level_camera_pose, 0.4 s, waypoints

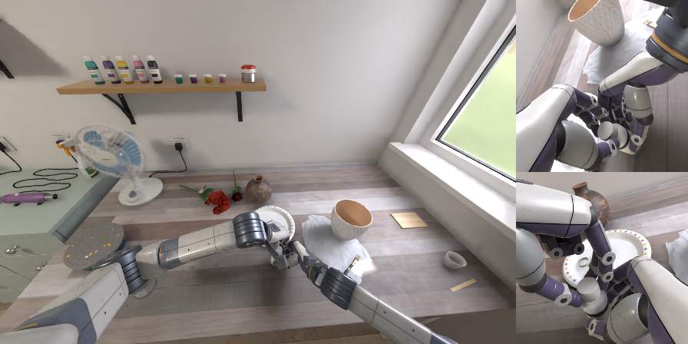R 70 616 301, -77 62 16, 21 1 98, 26, tips 15 24 125, 21 65 126, 3 66 125, -13 58 121, -28 61 109. L 64 570 303, -1 100 1, -77 0 -64, 14, tips 22 -32 124, 23 -65 126, 5 -58 124, -10 -41 56, -22 -41 51. Base. Head 4 38. Camera 660, 0 62 79, 100 0 0
R518654325423562516521501598026t500500500i500500500m500500500r500500500l500500500 L516642326499600501423500436014t500500500i500500500m500500500r500500500l500500500 B500500500 E500500

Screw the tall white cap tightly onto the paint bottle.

R517654326423562515520501598012t499525492i500487496m501494498r500499500 L516643326500600501409500459001t493472488i498519493m501510495r500499500l500499499
